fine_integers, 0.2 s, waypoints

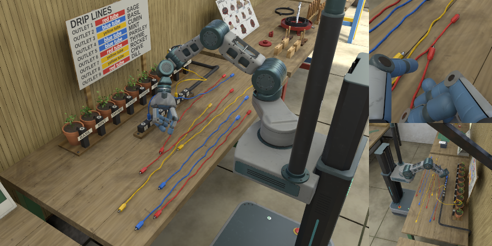R 499 140 51, -34 57 -75, 91 1 -40, 16, tips 0 -41 157, -17 0 122, 0 -5 145, 23 0 94. Base. Camera -228 1054 916, 46 -68 -58, -83 -55 -1
49875,13994,5067,-18135,-16064,-1756,1647,0,-4058,15745,-1735,0,12248,0,-511,14466,2267,0,9390,0,0,0

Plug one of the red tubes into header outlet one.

49495,15540,4458,-17470,-16744,-1397,1494,0,-4058,15748,-2354,0,11266,0,-760,14351,2365,0,9843,2,1,4
